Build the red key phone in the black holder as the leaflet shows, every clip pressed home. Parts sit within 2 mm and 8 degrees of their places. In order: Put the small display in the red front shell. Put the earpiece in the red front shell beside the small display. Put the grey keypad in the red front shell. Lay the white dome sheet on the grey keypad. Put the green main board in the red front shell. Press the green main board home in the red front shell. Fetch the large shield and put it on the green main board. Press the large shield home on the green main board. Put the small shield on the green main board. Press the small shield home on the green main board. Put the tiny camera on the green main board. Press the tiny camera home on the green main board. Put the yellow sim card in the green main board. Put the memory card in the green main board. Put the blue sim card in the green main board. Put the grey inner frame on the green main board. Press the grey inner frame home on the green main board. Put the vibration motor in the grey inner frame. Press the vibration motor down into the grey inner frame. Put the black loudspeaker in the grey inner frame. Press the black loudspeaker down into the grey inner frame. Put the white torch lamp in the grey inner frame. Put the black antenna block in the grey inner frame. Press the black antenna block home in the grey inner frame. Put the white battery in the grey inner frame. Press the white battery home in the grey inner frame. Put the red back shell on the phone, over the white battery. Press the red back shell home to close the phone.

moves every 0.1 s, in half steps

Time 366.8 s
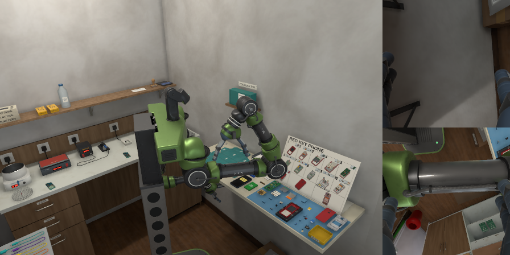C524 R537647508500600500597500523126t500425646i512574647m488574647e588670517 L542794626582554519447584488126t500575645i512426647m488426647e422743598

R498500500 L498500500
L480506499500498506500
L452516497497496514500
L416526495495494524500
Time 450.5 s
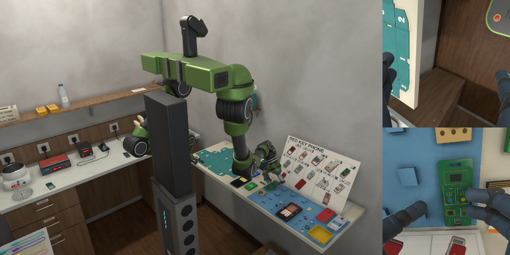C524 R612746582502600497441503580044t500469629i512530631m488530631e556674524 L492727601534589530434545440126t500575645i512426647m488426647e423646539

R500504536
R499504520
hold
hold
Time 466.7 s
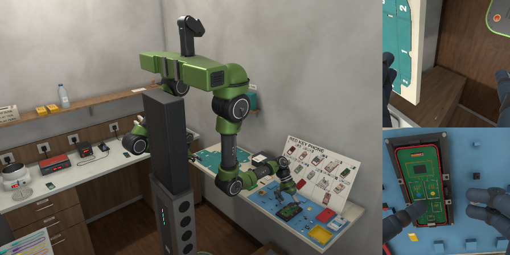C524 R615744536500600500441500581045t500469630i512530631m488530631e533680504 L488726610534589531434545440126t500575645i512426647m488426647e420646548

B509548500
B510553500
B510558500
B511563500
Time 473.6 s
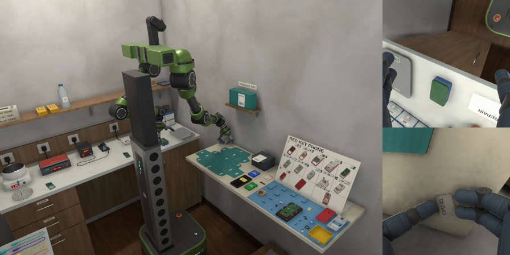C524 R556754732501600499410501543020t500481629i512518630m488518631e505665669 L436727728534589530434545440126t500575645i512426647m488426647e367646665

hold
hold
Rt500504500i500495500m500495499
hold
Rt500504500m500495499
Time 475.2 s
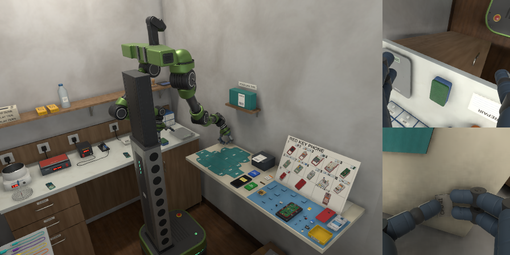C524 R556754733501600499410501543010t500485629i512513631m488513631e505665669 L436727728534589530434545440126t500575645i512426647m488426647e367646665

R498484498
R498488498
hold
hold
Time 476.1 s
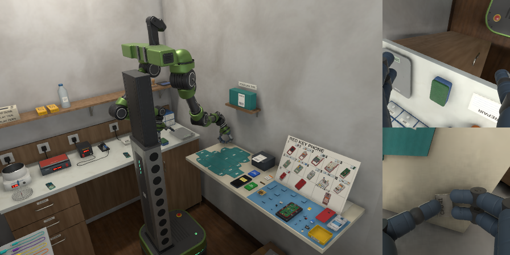C524 R555751731501600499411502546010t500485629i512513631m488513631e504667666 L436727728534589530434545440126t500575645i512426647m488426647e367646665

R466482438500564500500
R472482432500580500500
R480486433498588500500
R486488437498592502500
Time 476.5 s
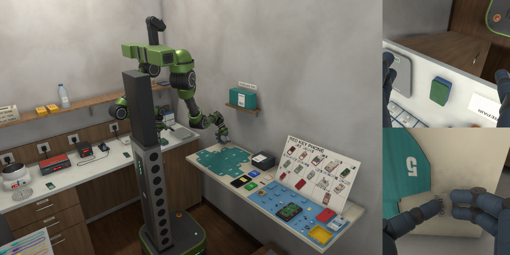C524 R551749722501600499433501575010t500485629i512513631m488513631e502670661 L436727728534589530434545440126t500575645i512426647m488426647e367646665

R489490439500592502500
R492490437510590499500
R492492437522586495500
R494494436533582492500
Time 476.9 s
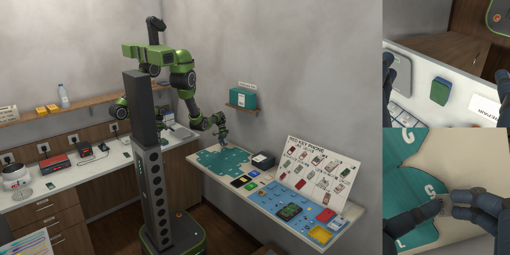C524 R549747713502600503475498597010t500485629i512513631m488513631e502672656 L437727728534589530434545440126t500575645i512426647m488426647e367646665

R494494438539580490500
R493494440539582490500
R495494446534584494500
R497496450530586500500
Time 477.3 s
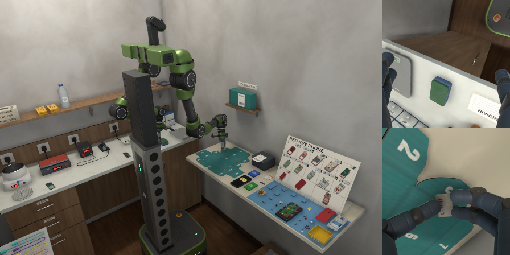C524 R549747705510598518511481597010t500485629i512513631m488513631e496677641 L436727727534589530434545440126t500575645i512426647m488426647e367646665

R499496454526588503500
R499498454522590507500
R501496454517590511500
R501496454515590515500
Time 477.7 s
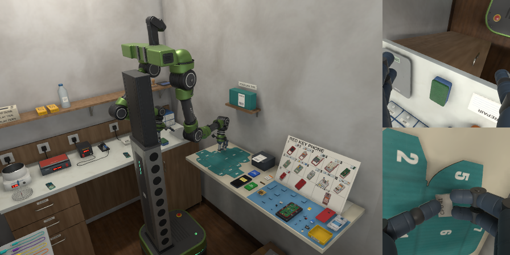C524 R549746698520595524558469575010t500485629i512513631m488513631e492679633 L436727728534589530434545440126t500575645i512426647m488426647e367646665

R501496456513590517500
R501498456509590521500
R502496458507588522500
R503498456502588526500
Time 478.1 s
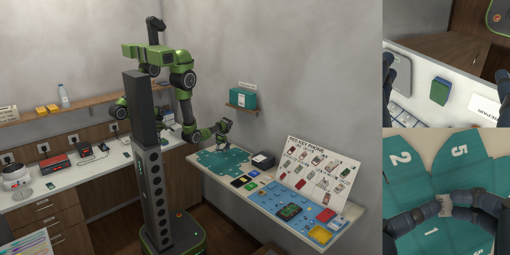C524 R549746691521596520588472538010t500485629i512513631m488513631e490680629 L436727727534589530434545440126t500575645i512426647m488426647e367646665

R505498456500588528500
R505496454498586530500
R507496452494586532500m500498500
R507496450492584534500
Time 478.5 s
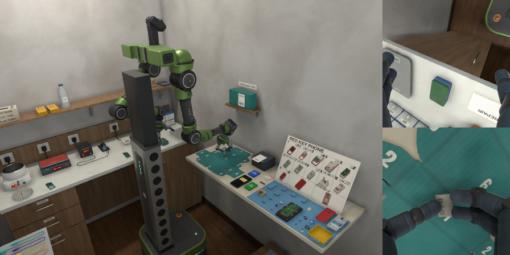C524 R550745684514598512599487494010t500485629i512513631m488513631e490680627 L436727727534589530434545440126t500575645i512426647m488426647e367646665

R507498448490584533500
R507498448492586528500
R507498448495588518500
R505498450497592510500
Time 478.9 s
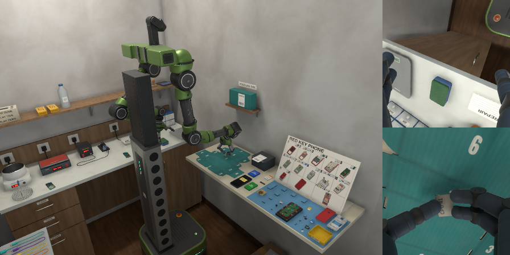C524 R551745676502600504588500452010t500486629i512513631m488513631e490680626 L436727727534589530434545440126t500575645i512426647m488426647e367646665

R505498450500592504500
R503498452500592502500
R503498452500592500500
R505498452500592498500
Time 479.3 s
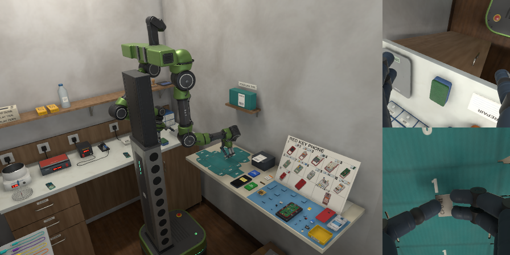C524 R552745669501600503555502417010t500486629i512513631m488513631e481680622 L436727727534589530434545440126t500575645i512426647m488426647e367646665

R505498452500592498500
R507498452500592498500
R507498454500592498500
R507498454500592498500
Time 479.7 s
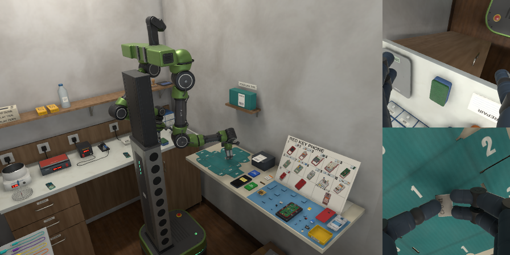C524 R553745662503600502510502400010t500486629i512513631m488513631e471679619 L436727727534589530434545440126t500575645i512426647m488426647e367646665

R507498454500592498500
R507500454500592498500
R509498454500592498500
R509500454500592498500
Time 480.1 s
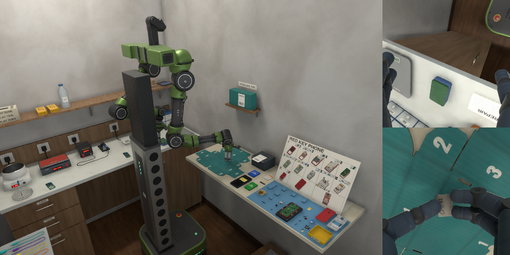C524 R554745655503600500462502408010t500486629i512513631m488513631e463678618 L436727727534589530434545440126t500575645i512426647m488426647e367646665

R509500456500590498500
R508498462500580498500
R506498470500566498500
R505498480500544498500
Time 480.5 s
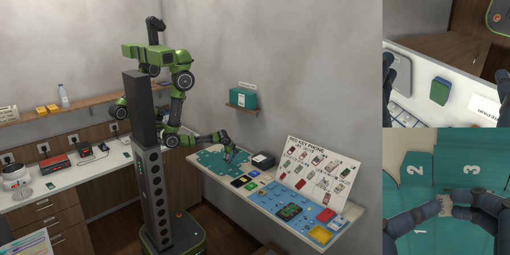C524 R556744648504600499426502432010t500486629i512513631m488513631e458676616 L436727727534589530434545440126t500575645i512426647m488426647e367646665

hold
hold
R500500500
R500500500498500500500
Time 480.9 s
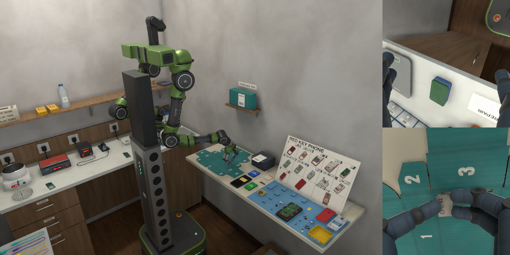C524 R556744647504600499420503440010t500486629i512513631m488513631e457676616 L436727727534589530434545440126t500575645i512426647m488426647e367646665

hold
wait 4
R500500502
R500502502
hold
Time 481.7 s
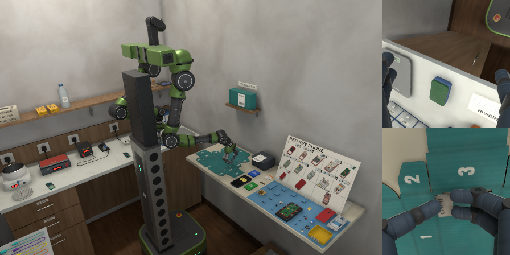C524 R556745647504600498420502440010t500486629i512513631m488513631e457676616 L436727727534589530434545440126t500575645i512426647m488426647e367646665

hold
hold
hold
B499496500
B498490500
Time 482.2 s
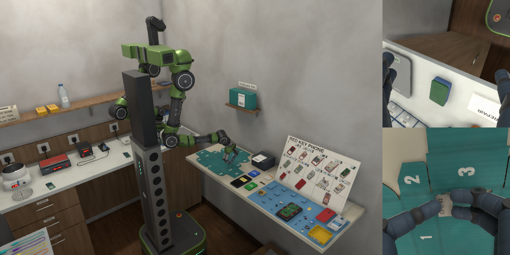C524 R556745647504600498420502440010t500486629i512513631m488513631e457676615 L436727727534589530434545440126t500575645i512426647m488426647e368646665

B497482500
B496475500
B494467500
B492461500
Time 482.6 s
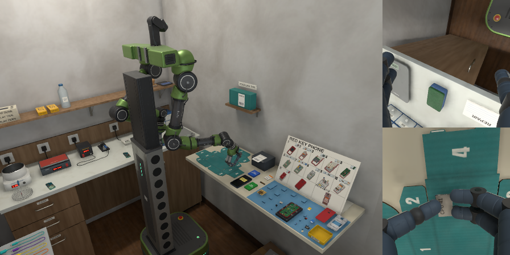C524 R561745636504600498420502440010t500486629i512513631m488513631e461676607 L441727717534589530434545440126t500575645i512426647m488426647e371646657

B491455500
B491449501
B490444501
B489439500
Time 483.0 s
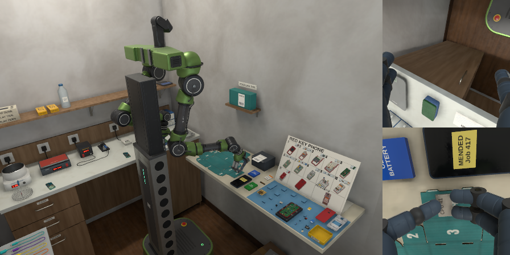C524 R569745617504600498420502440010t500486629i512513631m488513631e470676588 L449727697534589530434545440126t500575645i512426647m488426647e380646637

B488436500
B487432500
B487430501
B487428500
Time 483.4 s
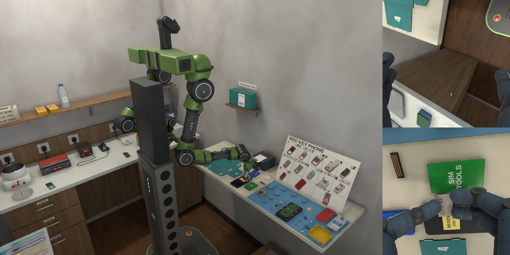C524 R581745591504600498420502440010t500486629i512513631m488513631e481676562 L461727671534589530434545440126t500575645i512426647m488426647e391646612

B487428500
B486428500
B486429501
B487431501
